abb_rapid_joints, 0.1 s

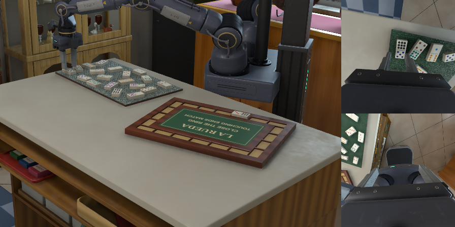R joints -52 16 -2 91 -12 89 52, 309 3 316, 0 0 -100, 0 -100 0, 110. L joints 12 62 3 38 -23 77 -27, 654 347 46, -1 0 -100, -36 -93 1, 37. Torso joints 482. Base. Camera -448 2178 713, 32 -87 -38, -93 -35 3
T_ROB_R: MoveAbsJ [-52.4,15.8,-1.9,90.6,-12.1,89.4,52.3], vmax, fine, tool0;
T_ROB_R: g_MoveTo 110.0;
T_ROB_L: MoveAbsJ [12.2,61.9,3.1,38.3,-22.9,77.3,-27.2], vmax, fine, tool0;
T_ROB_L: g_MoveTo 37.1;
Set_torso [482.0];
Set_base [0.0,0.0,0.0];

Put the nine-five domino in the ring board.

T_ROB_L: MoveAbsJ [10.9,64.2,3.2,34.6,-23.2,78.5,-27.8], vmax, fine, tool0;
T_ROB_L: g_MoveTo 33.1;
